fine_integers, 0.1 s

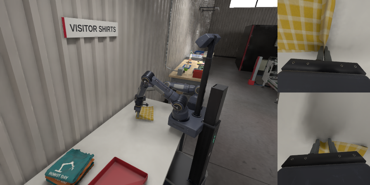R 658 23 13, 0 0 -100, -59 -81 0, 29. L 479 256 37, 0 1 -100, -55 84 1, 3. Base. Camera -443 1265 889, 62 -68 -39, -72 -69 4
65759,2262,1335,29814,-9750,13,2871,47908,25592,3675,8992,-30090,-105,290,0,0,0

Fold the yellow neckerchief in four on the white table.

65738,2314,1613,29830,-9706,-6,2859,47922,25599,3665,8992,-30087,-104,250,-1,1,5
